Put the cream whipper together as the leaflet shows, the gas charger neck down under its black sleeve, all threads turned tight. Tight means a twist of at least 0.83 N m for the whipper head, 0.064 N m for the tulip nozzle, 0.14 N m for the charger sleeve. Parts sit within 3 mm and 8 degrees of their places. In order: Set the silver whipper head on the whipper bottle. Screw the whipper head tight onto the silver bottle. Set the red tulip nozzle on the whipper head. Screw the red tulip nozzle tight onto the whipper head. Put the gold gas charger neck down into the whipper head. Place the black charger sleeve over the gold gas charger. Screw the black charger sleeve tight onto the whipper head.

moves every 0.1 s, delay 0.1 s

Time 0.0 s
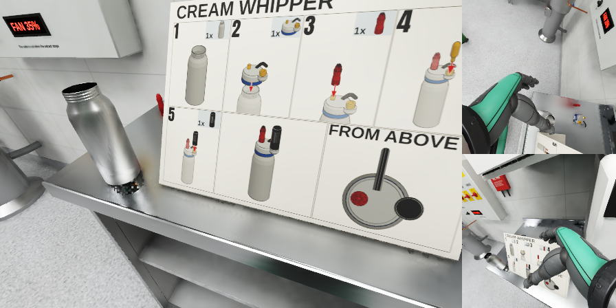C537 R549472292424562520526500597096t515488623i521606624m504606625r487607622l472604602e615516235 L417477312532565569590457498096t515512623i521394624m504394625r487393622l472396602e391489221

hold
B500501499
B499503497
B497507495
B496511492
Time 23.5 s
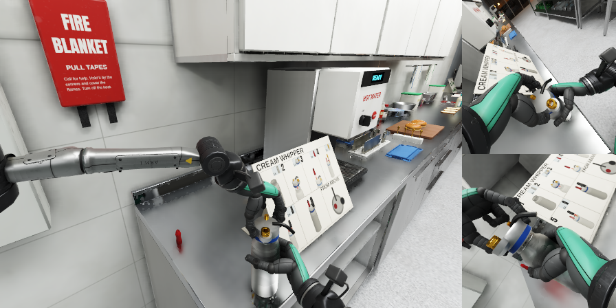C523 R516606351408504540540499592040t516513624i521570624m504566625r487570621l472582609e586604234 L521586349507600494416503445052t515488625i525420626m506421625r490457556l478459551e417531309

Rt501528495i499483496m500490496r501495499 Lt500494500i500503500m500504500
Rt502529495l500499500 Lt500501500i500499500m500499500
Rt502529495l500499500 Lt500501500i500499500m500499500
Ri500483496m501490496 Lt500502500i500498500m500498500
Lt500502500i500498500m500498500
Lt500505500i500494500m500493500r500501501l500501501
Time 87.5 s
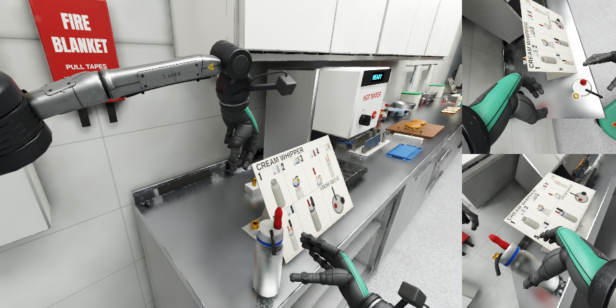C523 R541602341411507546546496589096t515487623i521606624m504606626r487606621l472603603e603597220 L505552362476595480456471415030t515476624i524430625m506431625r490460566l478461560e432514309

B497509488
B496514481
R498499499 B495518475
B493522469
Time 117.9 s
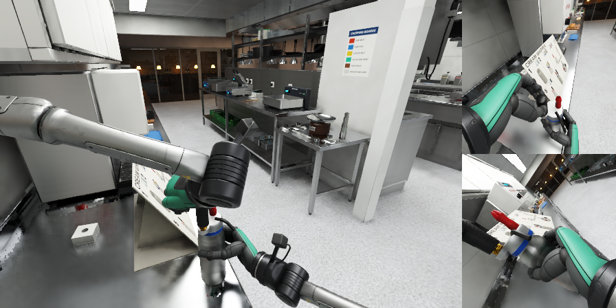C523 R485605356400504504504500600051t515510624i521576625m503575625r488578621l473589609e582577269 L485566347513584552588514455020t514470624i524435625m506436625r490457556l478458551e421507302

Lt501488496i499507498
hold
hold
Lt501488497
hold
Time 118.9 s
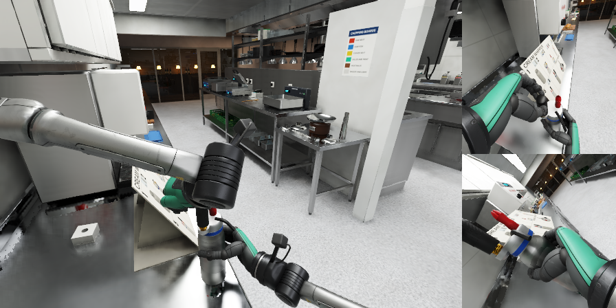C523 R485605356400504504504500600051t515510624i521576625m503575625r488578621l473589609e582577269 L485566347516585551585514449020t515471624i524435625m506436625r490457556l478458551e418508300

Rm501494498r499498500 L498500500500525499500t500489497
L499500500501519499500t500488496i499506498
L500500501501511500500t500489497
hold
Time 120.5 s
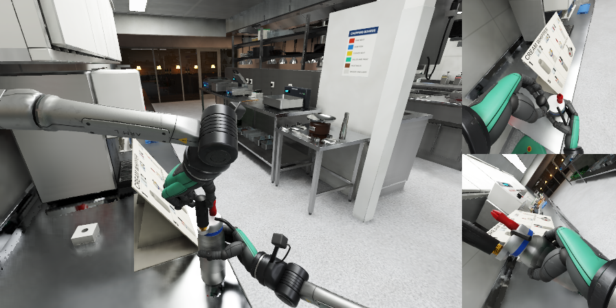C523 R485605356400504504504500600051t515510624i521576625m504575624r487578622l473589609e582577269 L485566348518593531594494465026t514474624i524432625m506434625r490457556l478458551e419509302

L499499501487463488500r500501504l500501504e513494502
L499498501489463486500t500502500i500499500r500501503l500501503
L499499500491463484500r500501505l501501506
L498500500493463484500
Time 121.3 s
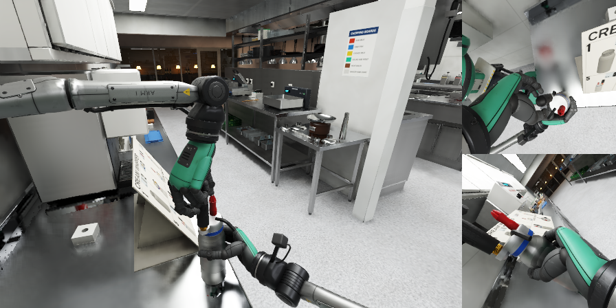C523 R485605356400504504504500600051t515510624i521576625m504575624r487578622l473589609e582577269 L485566348522592533554461574035t515478624i524428625m506429625r490460565l479461559e422510304

L503499499499461500500
L502500500500464500500
L501500500500478500500
hold
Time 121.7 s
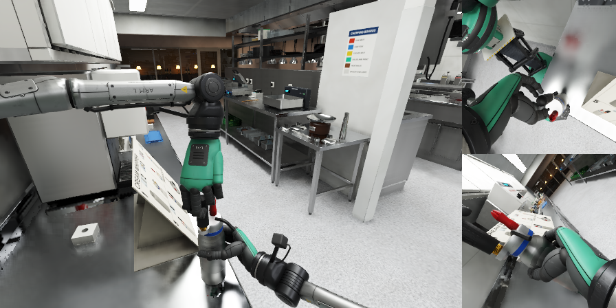C523 R485605356400504504504500600051t515510624i521576625m504575624r487578622l473589609e582577269 L485566348502592539508461592035t515478624i524428625m506429625r490460566l479461559e422510304

L500499500500499500500
hold
hold
L499502500499502500500t500497500i500502500m500503500
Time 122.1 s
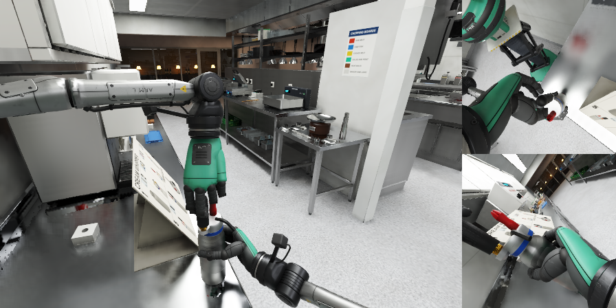C523 R485605356400504504504500600051t515510624i521576625m504575624r487578622l473589609e582577269 L485565348501592539505461592035t515478624i524428625m506429625r490460566l479461559e422510304

L498503500499504500500t500495500i500504500m500505500
L499502500500506499500i500504500
L499500500500510499500t500496500i500505500m500505500
L498500500500519500500t500501500i499500500m500501500
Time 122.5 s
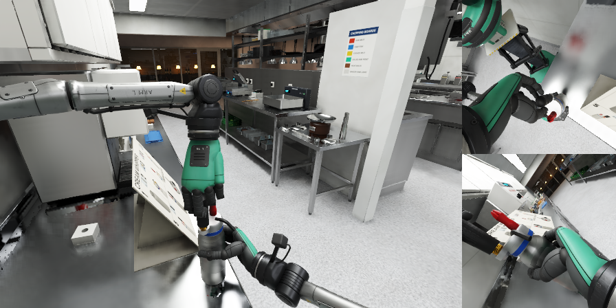C523 R485605356400504504504500600051t515510624i521576625m504575624r487578622l473589609e582577269 L485566347505592538514462591026t515474624i524433625m506433625r490460566l479461559e422511304

L498500500500529501500t501489497i499505499m500506498r500500499l500500499
L498500501500539500500t501483495i499507498m500508497r500500497l500500497
L497500502500547500500t501486496i499506498m500506497l501500497
L497500502501551500500t500485496m500508497r500500497e496501499
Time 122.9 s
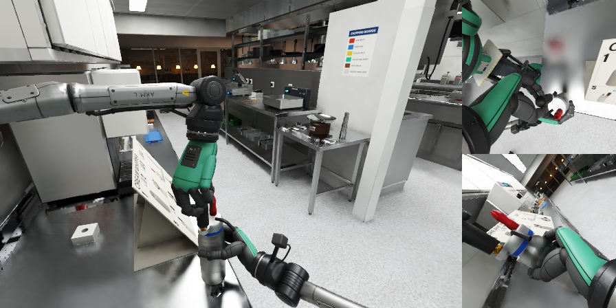C523 R485605356400504504504500600051t515510624i521576625m504575624r487578622l473589609e582577269 L485566348524593529561463570022t516472624i523435625m506434625r490460563l479461557e422513305

L498500502501552500500t500484495i499505498m500509496r500500497l501499498
L498500503501551500500l500500498
Rr501497499 L499500503500551500500t500483495i500507499r500500497l500500498e492502497
L500500503500552500500m500510496r500500497l500500498
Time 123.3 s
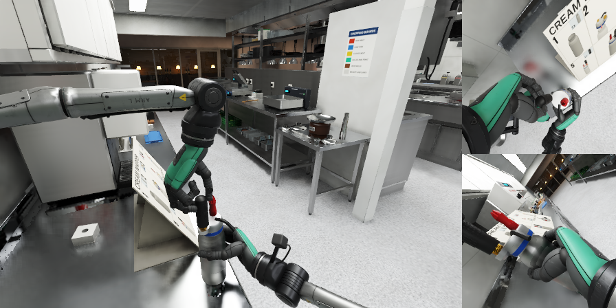C523 R485605356400504504504500600050t515510624i521576625m504575624r487578622l473589609e582577269 L484566348536593507592463516022t516471624i523435624m506434625r490460561l479460555e419514305

L501500503501552499500
L501500503501552499500t499483495r500499498l500499498e488504495
L502501503500552500500t499484496i499505499m500510497r500499498l500499498
L503501502500551500500t499485496m500509497
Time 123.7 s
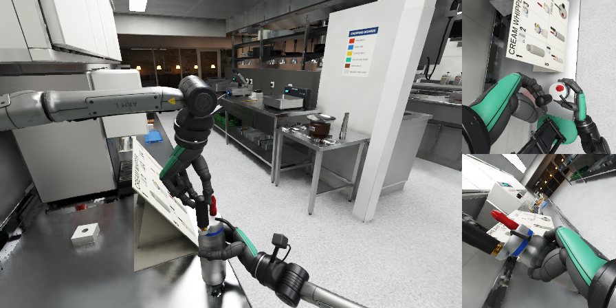C523 R485605356400504504504500600050t515510624i521575625m504575624r488577621l473589609e582577269 L485566348527593476571464440021t515472624i524436625m506434625r490460558l479459552e414516303

L503500502500551499500
L503500502500552499500t500484495i499505498r499499499l500499499e490506496
L503501501500552499500
L503500499500551499500t500486496i499504498m500508497r500498499
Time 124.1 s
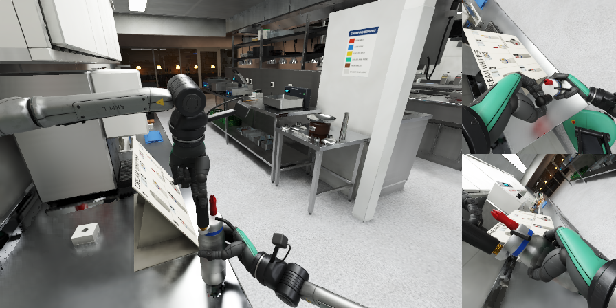C523 R485605356400504504504500600050t515510624i521575625m504575624r488577621l473589609e582577269 L485566349506593464518463409021t515472624i524436625m506434625r490459556l478459551e411518302

L503500499500551499500t500487496i499503499
L503500499501552499500i499504499e497505500
L503500499501548499500t500485496i499505499m500509497
L502500499500530499500t500484496r499499500
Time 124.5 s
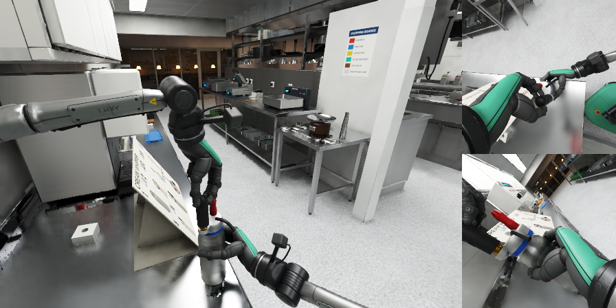C523 R485605356400504504504500600050t515510624i521575625m504575624r488577621l473589609e582577269 L485566349476593472443463427022t515472624i523435625m506434625r490457556l478458551e409521302

Lt500484495i499506498m500510496
hold
Lt500485496i499505499m500509497
Lt500489497i500504499m500507498
L500500500500496501500t500496499i500501500m500502499
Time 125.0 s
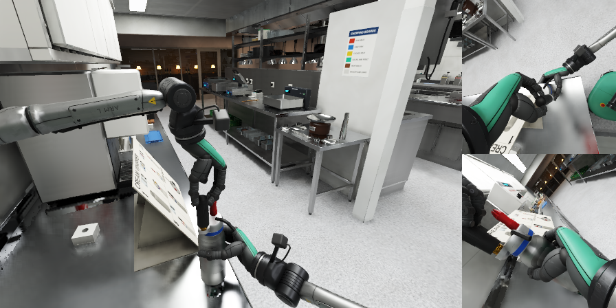C523 R485605356400504504504500600050t515510624i521575625m504575624r488577621l473589609e582577269 L485566348474593474436463432022t515471624i523436625m506434625r490457556l478458551e409522302

L499500500499489501500t500501500i500499500m500499500
L498500501499472500500t500501500m500498500
L497500502499455500500t501502500i500498500m500498500
L496500501498447501500t501502500i500497500m500497500e503492499
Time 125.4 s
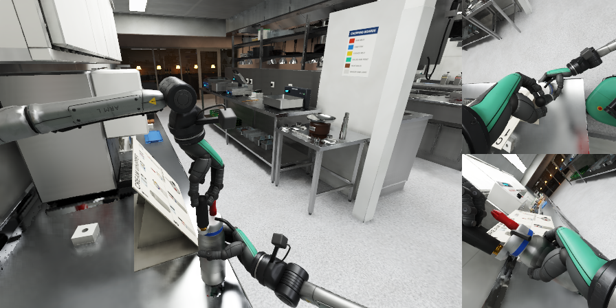C523 R485605356400504504504500600050t515510624i521575625m504575624r488577621l473589609e582577269 L485566348480593468452462421025t515473624i524435625m506433625r490457556l478458551e409522302

L496500501498445501500t501504500i500496500m500496500e505489499
L497500500499444500500t500503500m500497500
L497500499499444500500r500501502l500501501
L497500498499445501500t500501500i500499500r500502506l501502505
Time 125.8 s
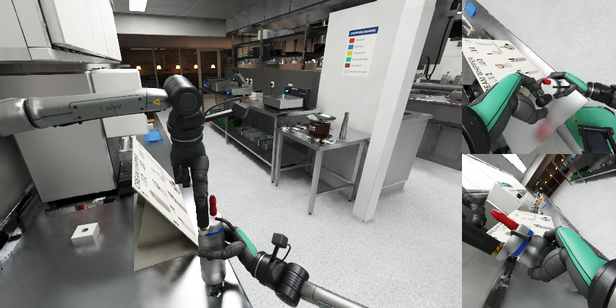C523 R485605356400504504504500600050t515510624i521575625m504575624r488577621l473589609e582577269 L485566348515592464534462414032t515477624i524430625m507429625r490457556l478458551e411517302

L497500498499445501500t500501500i500499500r500501504l500501504e511491503
L498500497499444501500i500498500r500502506l501502504
L498499497499444501500r500501505l501502503
L499499496500445501500l501501503
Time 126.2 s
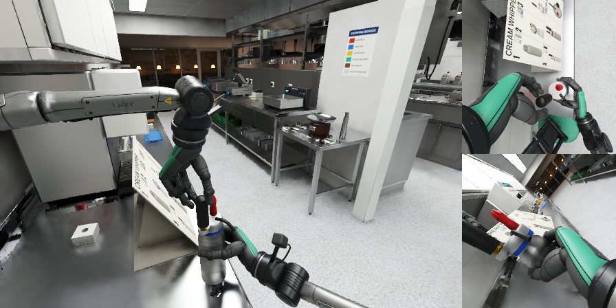C523 R485605356400504504504500600050t515510624i521575625m504575624r488577621l473589609e582577269 L484566348536592487587461468034t515478624i524429625m506428625r490459562l478461556e416515303

L500500496500445501500e510495503
L501500496499445500500r500500501l500500501e511494503
L501499497499444500500l500500501e509495502
L502499497499444501500l500500501
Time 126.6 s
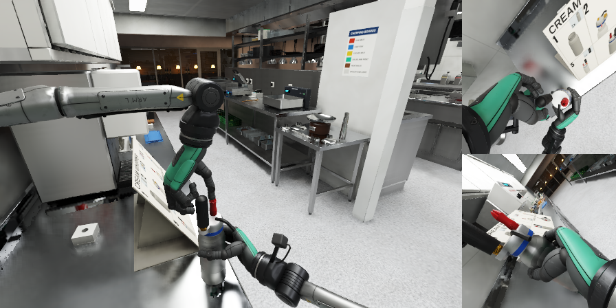C523 R485605356400504504504500600050t515510624i521575625m504575624r488577621l473589609e582577269 L484566348536592515586461534034t515478624i524428625m506428625r490459565l479461558e419513304

L503500498499445501500
L503500499499445501500
L503500499499448500500e502496499
L502499499499468500500
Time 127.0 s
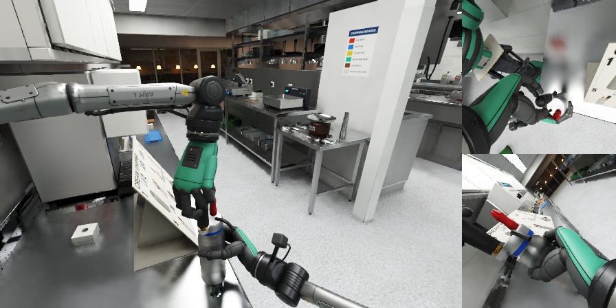C523 R485605356400504504504500600050t515510624i521575625m504575624r488577621l473589609e582577269 L485566347508592537524462589034t515478624i524428625m506428625r490460566l478461559e422511305

L500499499500489500500
hold
hold
L500500500500502500500t500498500i500501500m500503500
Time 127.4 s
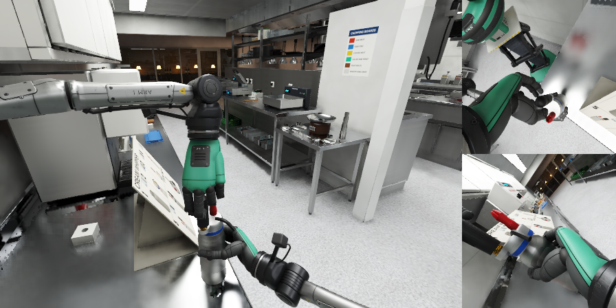C523 R485605356400504504504500600050t515510624i521575625m504575624r488577621l473589609e582577269 L485566347501592538506462592034t515478624i524428625m506428625r490460566l478461559e422511304

L500500500500504500500t500496500i500504500m500505500
L500500500500506500500m500505500
L499500500500510500500t500496500i500503500m500505500
L498500500500519500500t500497500i500504500
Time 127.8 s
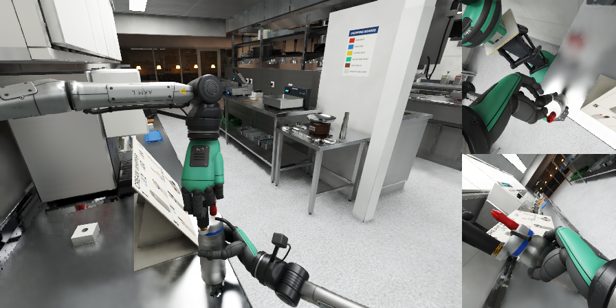C523 R485605356400504504504500600050t515510624i521575625m504575624r488577621l473589609e582577269 L485566347504592538513462591027t515474624i524432625m506433625r490460566l478461559e422511304

L498500501500529500500t500497500m500501500
L497500501500540500500t499500500i500499500
L497500502500547500500t500488497i499503499m500507497r500500499l501499499e498501500
L497500503500550500500t501477493i499509497m499512495r500500497l501499498
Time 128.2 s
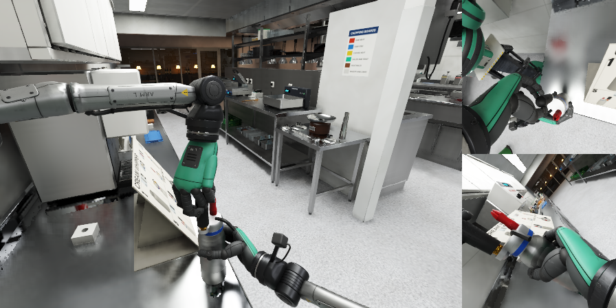C523 R485605356400504504504500600050t515510624i521575625m504575624r488577621l473589609e582577269 L484566347521593531555462574025t516474624i524433625m506434626r490460566l478461559e421512305

L498500503501552500500t502473491i499511497m499514494l501499497
L498501503501552500500t501479493i499508498m499513495r500500497e492502497
L499501503500551500500t500484495i499506499m500512496r500500497l501500498
L500501503500551500500t500483495l500500498
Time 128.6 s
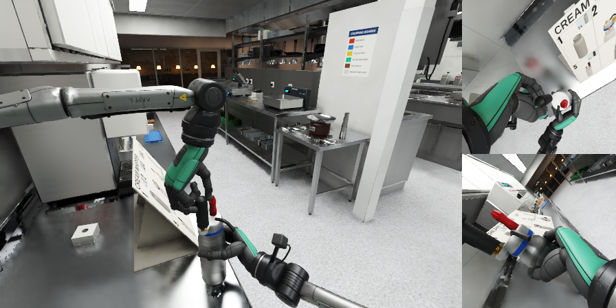C523 R485605356400504504504500600050t515510624i521575625m504575624r488577621l473589609e582577269 L484567348536593507592463515021t516471624i524435624m505434625r490460562l479460556e418514304

L501501503501552499500t500482494i499507498r500500497l500500498e490503496
L502501503501552499500t500482494l500500498
L502501503500552499500t499484495i499505498m500510496r500499497l500499498
L503501503500551499500t499485496i499504499l500499498
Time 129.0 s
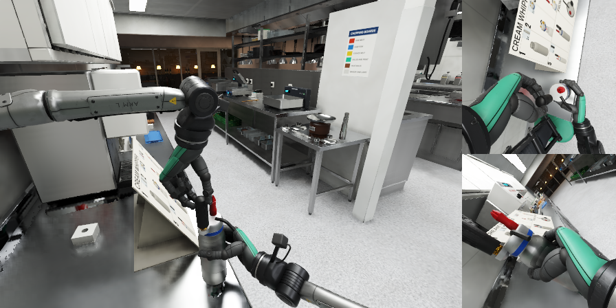C523 R485605356400504504504500600050t515510624i521575625m504575624r488577621l473589609e582577269 L484567348529593479576464446022t516472624i523435625m506435626r490460559l479460554e414516303

L503500502501551499500t499486496r500499498l500499498e490506496
L503500501501552499500m501509497r500499498
L503500500500552499500l500499499
L504500500500551499500r500499499e494507499
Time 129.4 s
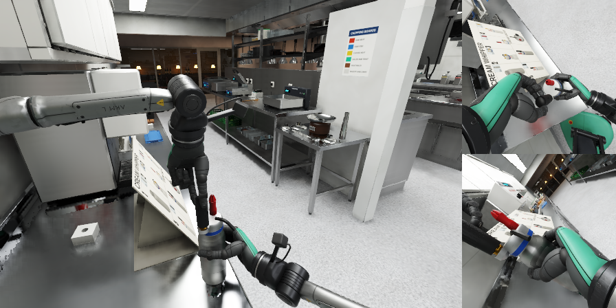C523 R485605356400504504504500600050t515510624i521575625m504575624r488577621l473589609e582577269 L485566349505593464517464408022t516472624i523435625m506435626r490458557l478459551e410519301

L504500499500551499500e496504499
L503500498500552499500t498488497i500503499m500508497r500499499
L502500498500548499500t498491498i500501500m500507498
L501500499500530500500
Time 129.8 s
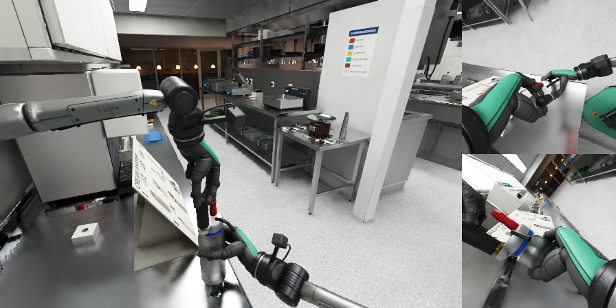C523 R485605356400504504504500600050t515510624i521575625m504575624r488577621l473589609e582577269 L485567348478593470448463423022t516472624i523435625m507434626r490457556l478458551e409522302

L501500500500511500500t498491498
Lt498492498
Lm500506498
L499500500500499500500t499494498m500505498
